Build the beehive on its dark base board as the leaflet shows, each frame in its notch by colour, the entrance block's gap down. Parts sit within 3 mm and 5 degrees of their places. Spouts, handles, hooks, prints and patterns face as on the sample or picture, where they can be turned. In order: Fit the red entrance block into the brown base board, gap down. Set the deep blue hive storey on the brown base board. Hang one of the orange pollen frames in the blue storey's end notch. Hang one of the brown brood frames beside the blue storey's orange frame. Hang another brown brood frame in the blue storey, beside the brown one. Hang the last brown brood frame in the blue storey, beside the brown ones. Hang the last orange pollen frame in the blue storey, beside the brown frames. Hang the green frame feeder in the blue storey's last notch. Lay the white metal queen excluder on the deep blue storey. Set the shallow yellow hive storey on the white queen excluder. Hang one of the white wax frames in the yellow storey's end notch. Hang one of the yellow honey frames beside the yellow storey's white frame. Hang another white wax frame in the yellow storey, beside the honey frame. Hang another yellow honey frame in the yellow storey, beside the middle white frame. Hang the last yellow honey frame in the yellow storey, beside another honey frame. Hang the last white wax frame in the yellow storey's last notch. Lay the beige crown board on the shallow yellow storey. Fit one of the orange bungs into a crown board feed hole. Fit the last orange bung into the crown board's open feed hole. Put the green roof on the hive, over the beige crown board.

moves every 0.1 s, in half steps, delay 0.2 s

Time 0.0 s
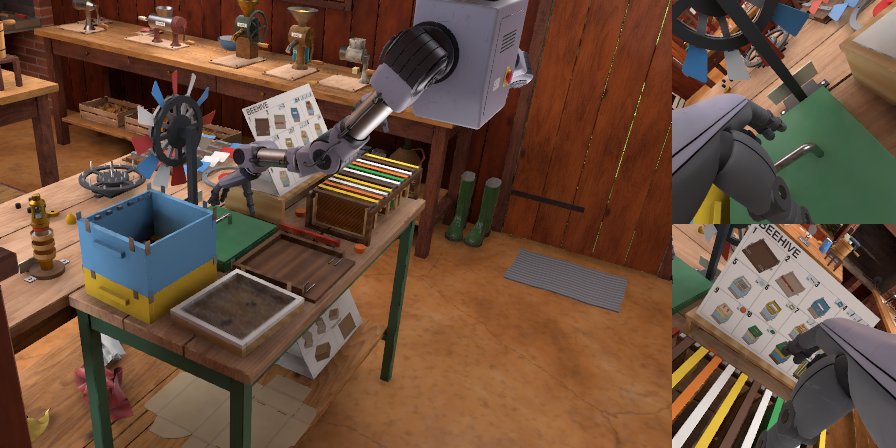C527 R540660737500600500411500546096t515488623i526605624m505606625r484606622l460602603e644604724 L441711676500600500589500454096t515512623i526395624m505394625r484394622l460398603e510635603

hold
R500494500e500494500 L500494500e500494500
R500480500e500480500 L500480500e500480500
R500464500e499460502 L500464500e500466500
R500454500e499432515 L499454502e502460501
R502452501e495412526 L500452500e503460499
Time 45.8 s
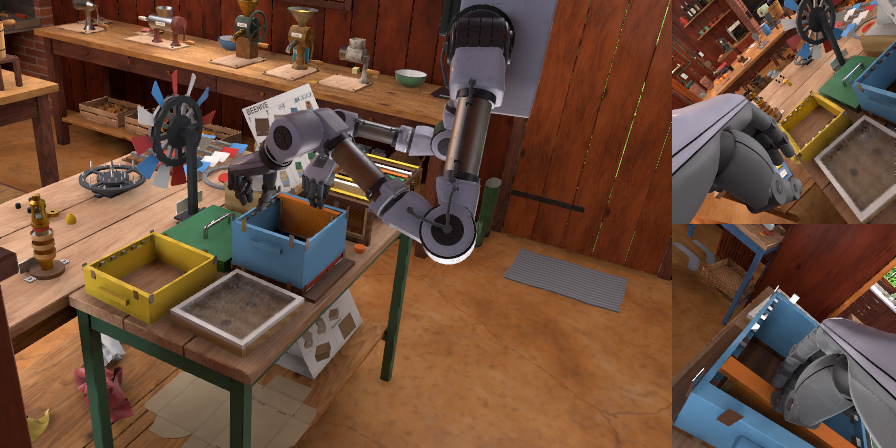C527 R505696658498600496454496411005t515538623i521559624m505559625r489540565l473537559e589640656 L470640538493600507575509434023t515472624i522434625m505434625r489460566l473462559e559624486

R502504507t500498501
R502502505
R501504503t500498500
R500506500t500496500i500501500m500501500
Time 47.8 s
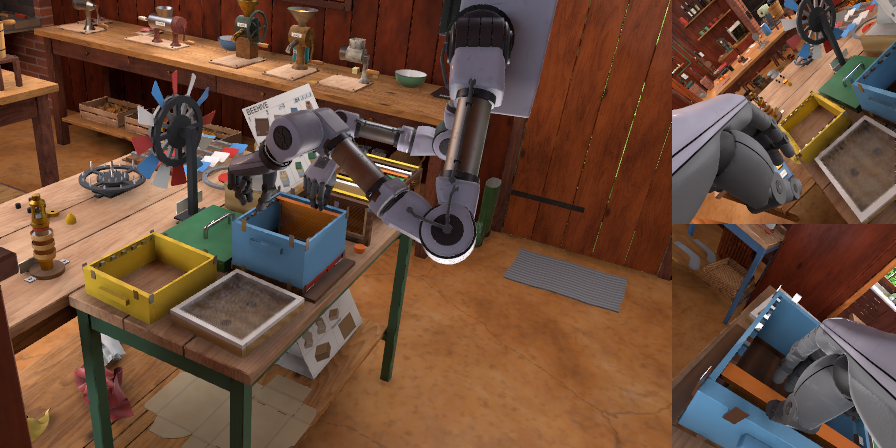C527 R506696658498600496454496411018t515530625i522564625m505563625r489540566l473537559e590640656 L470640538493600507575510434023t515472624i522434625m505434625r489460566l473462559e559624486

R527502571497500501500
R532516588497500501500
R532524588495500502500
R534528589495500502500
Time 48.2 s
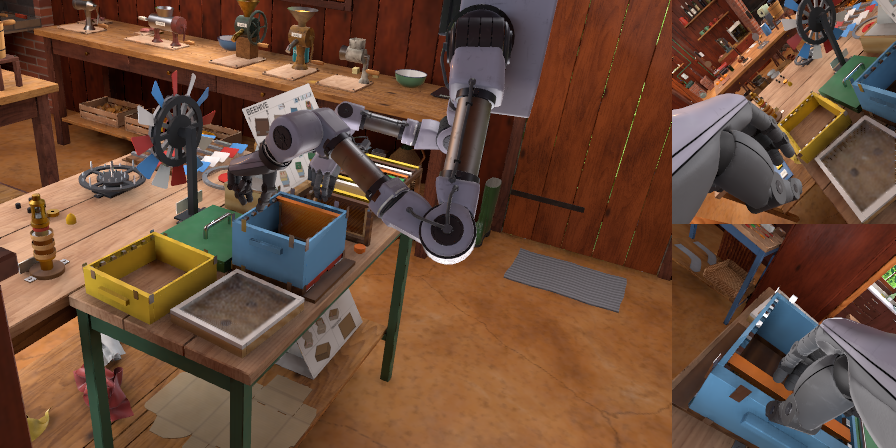C527 R509692667498600496454495411021t515529625i522565625m505565626r489540566l473537559e595638667 L470640538493600507575510434023t515472624i522434625m505434625r489460566l473462559e559624486

R535526587
R533526584497500501500
R529522578497500503500
R522518563497500501500
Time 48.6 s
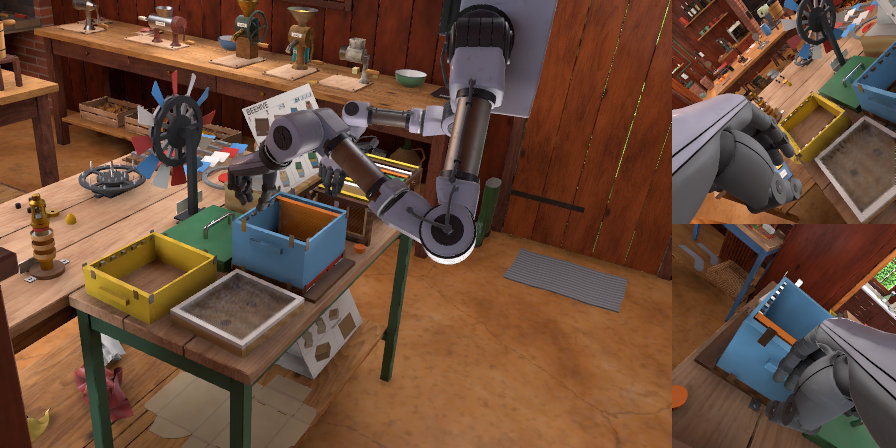C527 R517698686496600493454492412021t515529625i522565625m505565626r489540566l473537559e599631684 L470640538493600507575510434023t515472624i522434625m505434625r489460566l473462559e559624486

R515512541
R508508520
R504504508500500500500
R500500500
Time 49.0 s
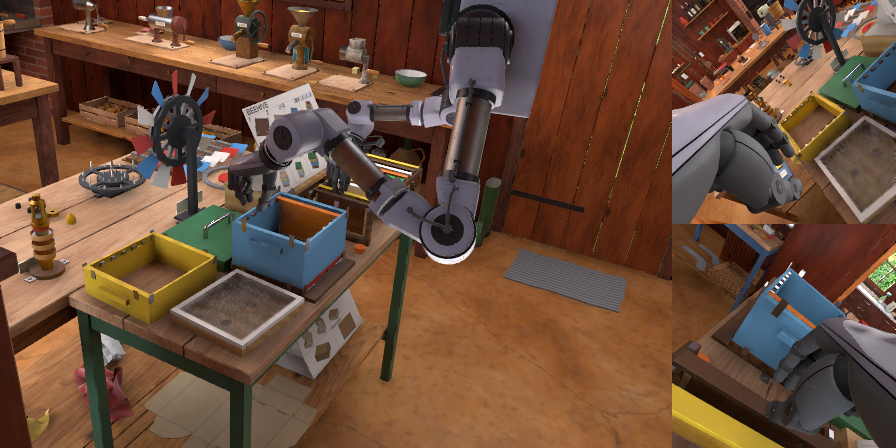C527 R522702700495599491454489412021t515529625i522565625m505565626r489540566l473537559e598626692 L470640538493600507575510434023t515472624i522434625m505434625r489460566l473462559e559624486

hold
R501502498
R501516498
R498530499500498500500
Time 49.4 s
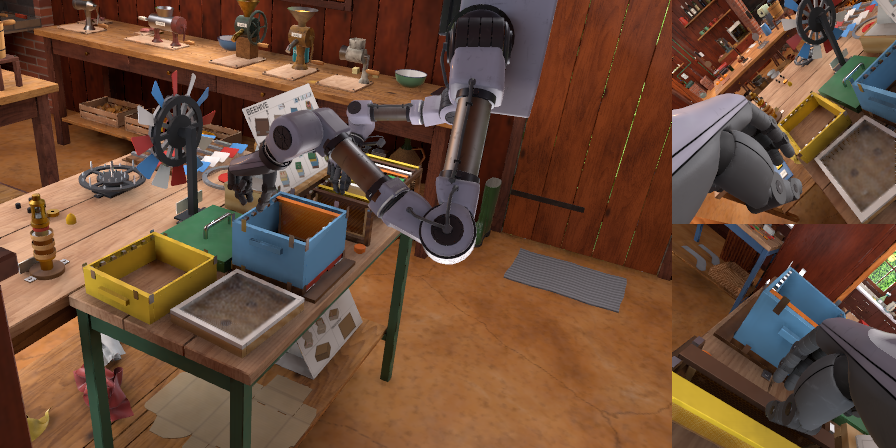C527 R522702701495599490454489412021t515529625i522565625m505565626r489540566l473537559e598626693 L470640538493600507575510434023t515472624i522434625m505434625r489460566l473462559e559624486

R498530499
R500524500t500503500i500498500m500498500
R502516501t500506500i499494500m500495500
Rt500503500m500495500
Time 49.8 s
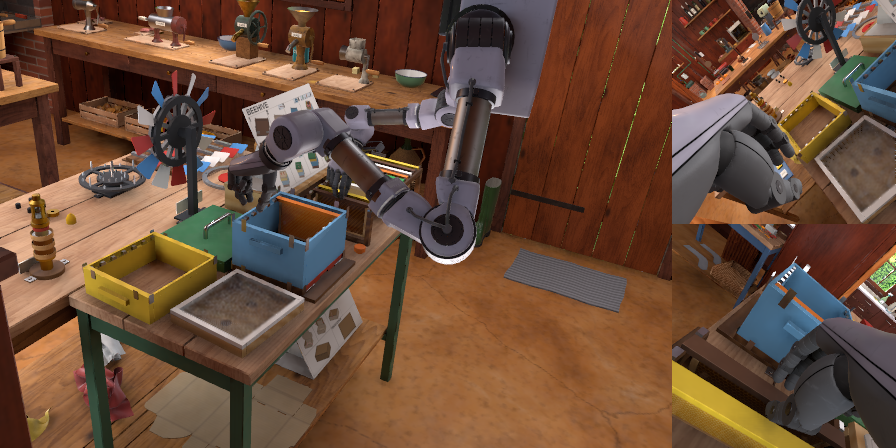C527 R522707701495599490455489411021t515529625i522565625m505565626r489540566l473537559e594628691 L470640538493600507575510435023t515472624i522434625m505434625r489460566l473462559e559624486

Rt500499500i500499500m500497500
Rt501513496i500494498m500495498r500500499l500500499
R500502500t502525491i499489496m500491495r500500497l500500498
Rt504533486i499484494m500486493l500500497
R500496500t504531486m500486493r500500497
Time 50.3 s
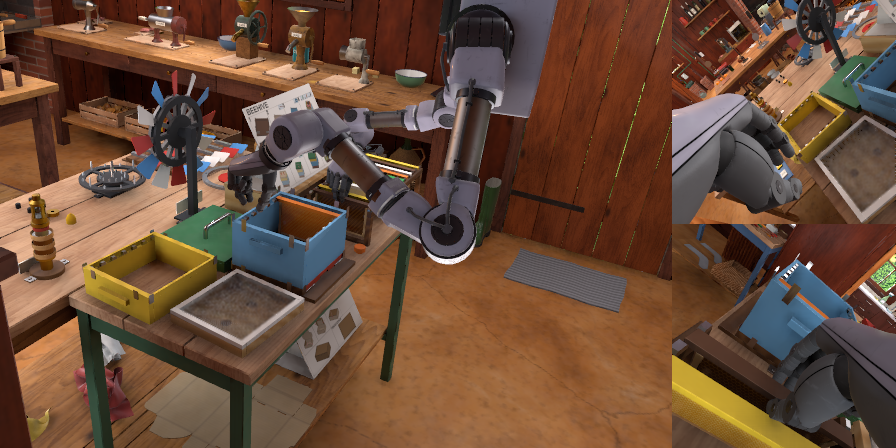C527 R522709701495599490455489411015t515532625i522561626m505561626r489540566l473537559e593628690 L470640538493600507575510434023t515472624i522434625m505434625r489460566l473462559e559624486

R500476500i499483493m500485493r500500497l500500498
R500452500l500500498
R499428502r500500497l500500498
R500410500
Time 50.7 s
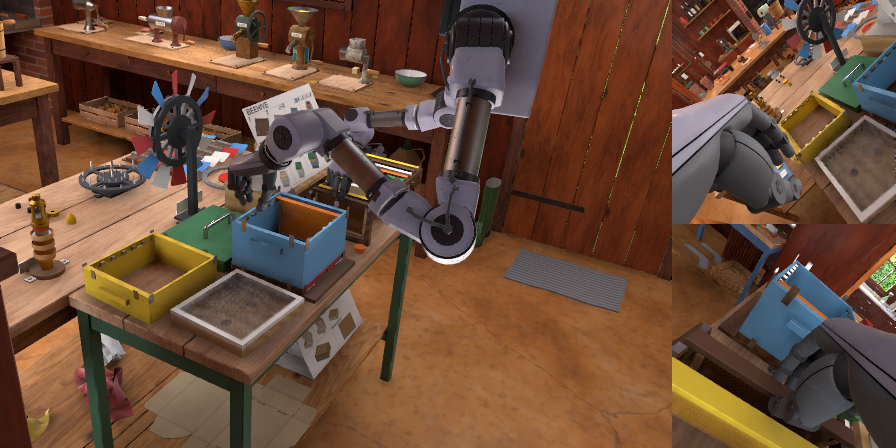C527 R522707701495599490455489411012t515534624i522561626m505561625r489540562l473537556e595628691 L470640538493600507575510434023t515472624i522434625m505434625r489460566l473462559e559624486

R500400500r500501497l500501498
R499398497
R489410483
R478420467r500501498l500501498
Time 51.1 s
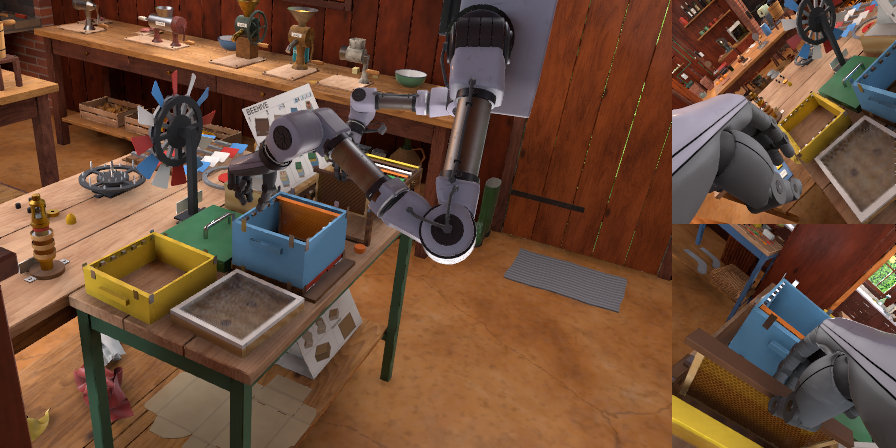C527 R522688701495599491455490411012t515534624i522561625m505561625r488541559l473538554e604620699 L470640538493600507575510434023t515472624i522434625m505434625r489460566l473462559e559624486

R465442445
R453458430
R446466419
R446468419
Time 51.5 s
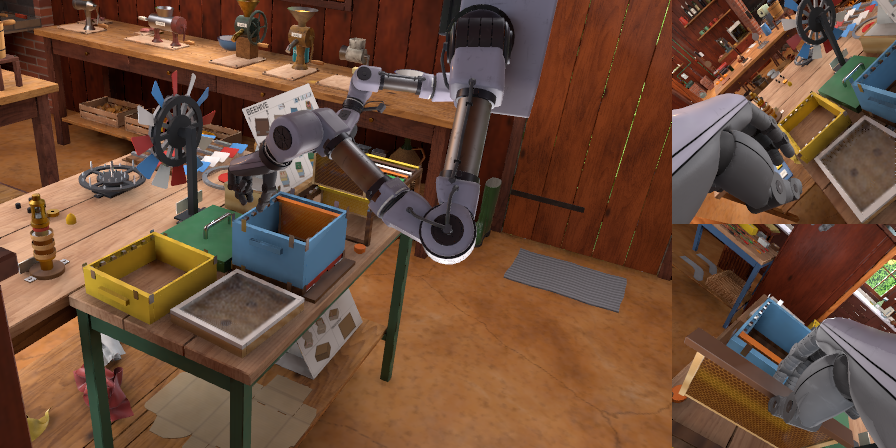C527 R518671694495599491455490411012t515534624i522561625m505561625r488542556l473539552e606616704 L470640538493600507575510435023t515472624i522434625m505434625r489460566l473462559e559624486

R447468422
R447468422
R446468421
R449474424
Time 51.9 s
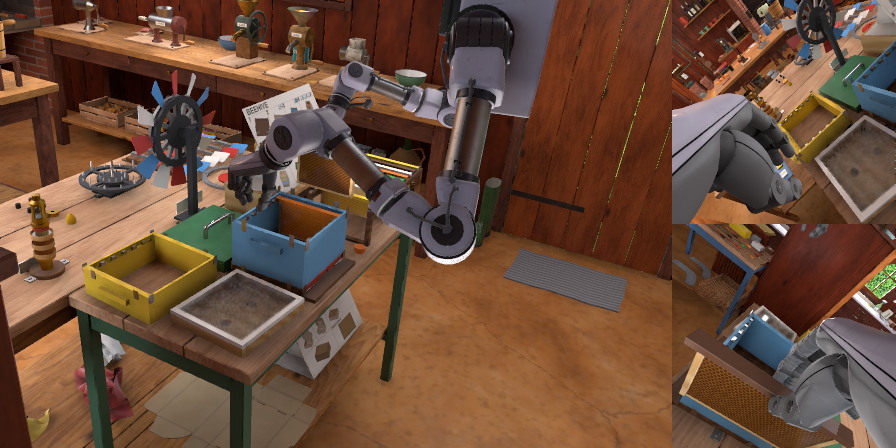C527 R506664676495599491455490411012t515534624i522561625m505561625r488542556l472539551e595629689 L470640538493600506575509435023t515472624i522434625m505434625r489460566l473462559e559624486

R453498430
R462526440
R479542465
R491540488
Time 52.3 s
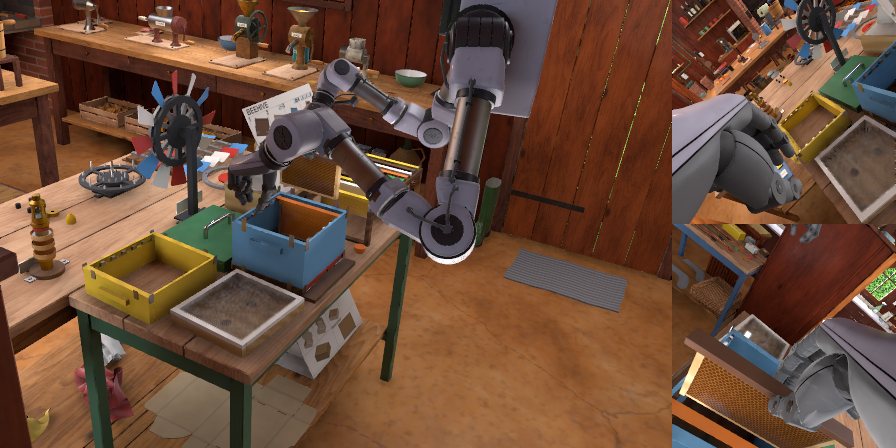C527 R495660660495599490455489411012t515534624i522561625m505561625r488542556l472539551e579637667 L470640538493600506575510435023t515472624i522434625m505434625r489460566l473462559e559625486

R498524499
hold
hold
hold
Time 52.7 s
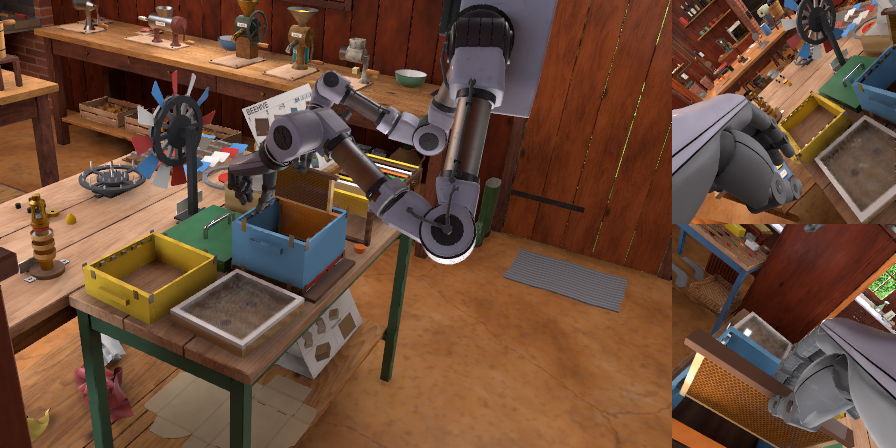C527 R492668655496599490455489411012t515534624i522561625m505561625r488542556l472539551e576638658 L470640538493600507575510434023t515472624i522434625m505434625r489460566l473462559e559624486

hold
R501524503
R501554504503500499500
R501580503t505530487r500501500l500501500
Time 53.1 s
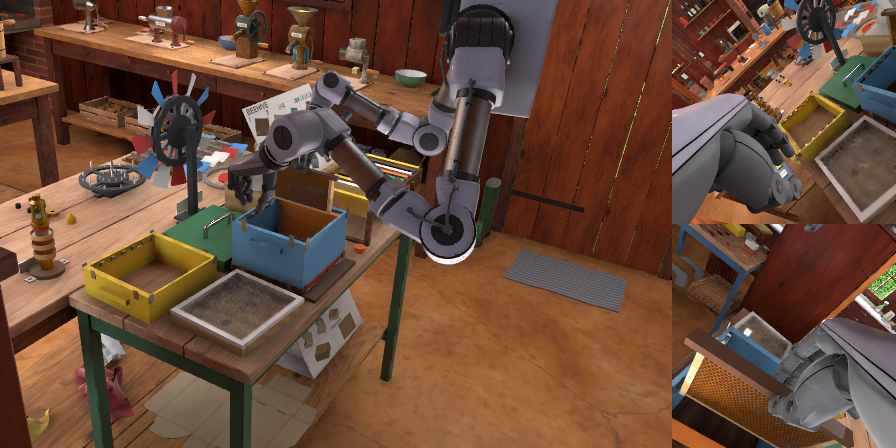C527 R492668655495599490455489411012t515534624i522561625m505561625r488542556l472539551e577638658 L470640538493600507575510435023t515472624i522434625m505434625r489460566l473462559e559624486

R499594502500500500500
R500594500
R500584500
R500562500
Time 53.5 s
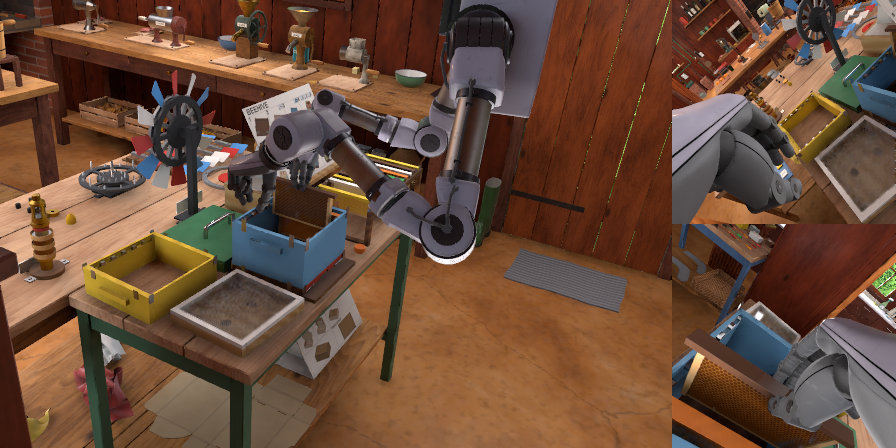C527 R492684656496600491455490411012t515534624i522561625m505561625r488543556l472540551e577639657 L470640538493600506575510434023t515472624i522434625m505434625r489460566l473462559e559624486

R500538500
R498522499
R500518500t504524491i499487496m500489495
R500510500t501508498i500496499m500496499
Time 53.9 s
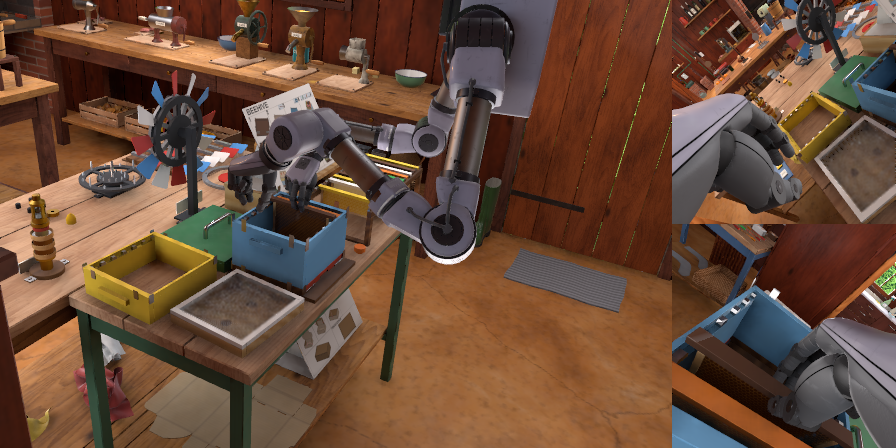C527 R492698656496599491455490411012t515534624i522561625m505561625r488543556l472540551e576638656 L470640538493600507575510434023t515472624i522434625m505434625r489460566l473462559e559624486

R499504502t500499500i500501500m500501500
hold
Ri500501500
Rt500499500m500501500
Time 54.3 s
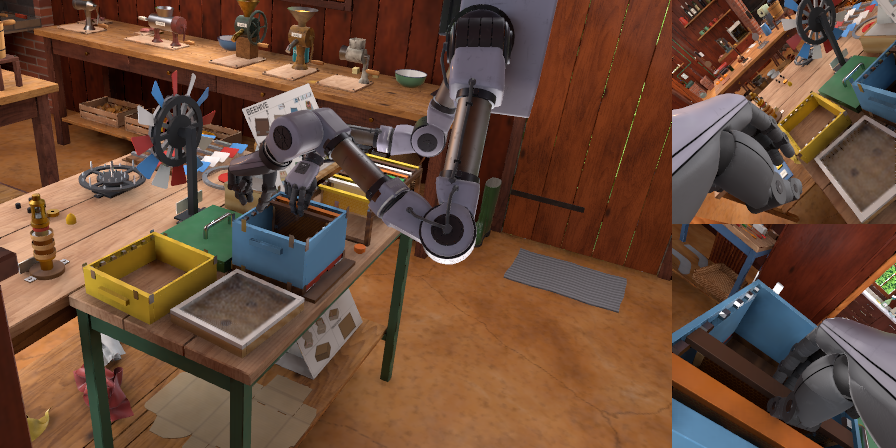C527 R492701655496599491455490411014t515533625i522562626m505562626r488543556l472540551e575638656 L470640538493600507575510434023t515472624i522434625m505434625r489460566l473462559e559624486

Rt500497500i500502500m500503500
Rt500496499i500503499m500503499
hold
Rt500495500i500501500m500499500
R502488501i500499500
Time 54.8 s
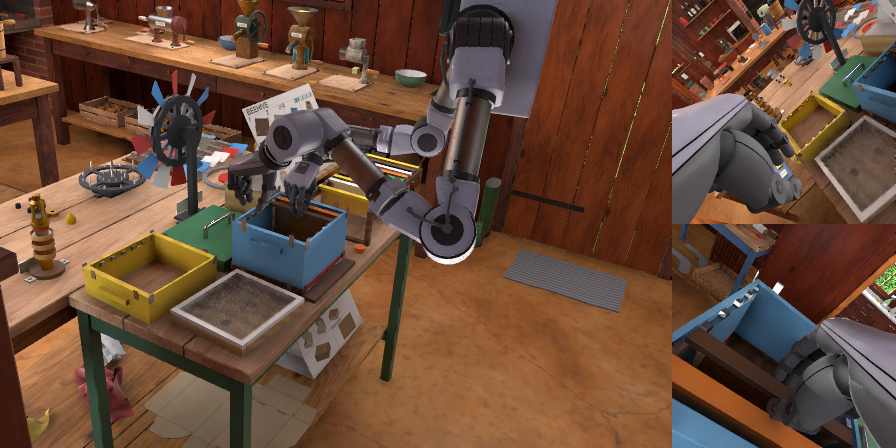C527 R492701655496600491455490411019t515532624i522565625m505566625r488543556l472540551e575638656 L470640538493600507575510435023t515472624i522434625m505434625r489460566l473462559e559624486

R501466503t500494501
R510456520500494500500t500501500m500499499r500497510l501498508
R523458549500484500500t500509498i500497499m500497498r500497508l501498506
R534474570498476499500t500500501i500500501m500501500r500498508l500498507
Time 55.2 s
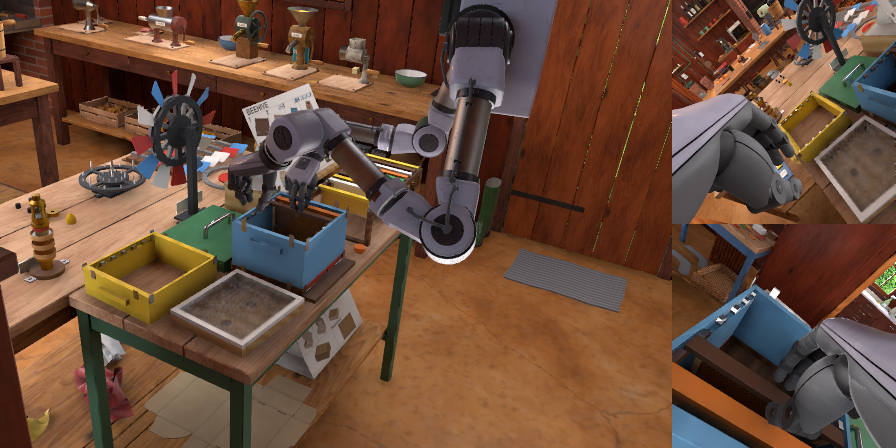C527 R492696656496600491455490411023t515527624i522565625m505565625r488543556l472540551e576638656 L470640538493600507575510434023t515472624i522434625m505434625r489460566l473462559e559624486

R538490577497472501500t500499500i500500501m500500501
R534500572497474501500t500496501i500501500m500502501
R527502556498480499500
R516502533500488500500
